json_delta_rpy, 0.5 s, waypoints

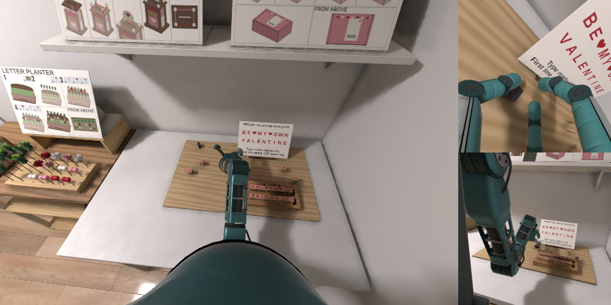R 629 3 70, 76 -30 -57, -5 -91 41, 32, tips 0 -29 152, 12 7 154, -25 15 152. Base. Camera 107 7 724, 64 6 -76, 9 -100 0

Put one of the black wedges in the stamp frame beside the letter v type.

{"arm": {"position": {"x": 0.8, "y": 1.0, "z": -35.0}, "rotation": {"roll": 0.8, "pitch": 2.1, "yaw": -1.0}, "grip": 0.20, "thumb": {"thumb_x": 0.0, "thumb_y": -0.1, "thumb_z": 0.0}, "index": {"index_x": -3.4, "index_y": -2.1, "index_z": -1.6}, "middle": {"middle_x": 0.0, "middle_y": 0.1, "middle_z": -0.1}}}
